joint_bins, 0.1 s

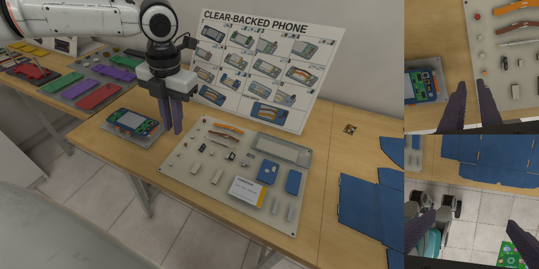R joints 170 58 -122 107 -41 115 -132, 279 -305 1199, 0 0 -100, 0 -100 0, 128. L joints 114 56 -113 107 102 -84 48, 439 283 925, 0 1 -100, 0 -100 -1, 20. Torso joints 317. Base. Head 28 46. Camera 141 38 1287, 61 33 -72, 47 -88 0

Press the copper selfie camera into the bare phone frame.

128 128 128 128 128 128 128 255 124 124 128 128 126 132 132 39 128 128 128 128 128 128
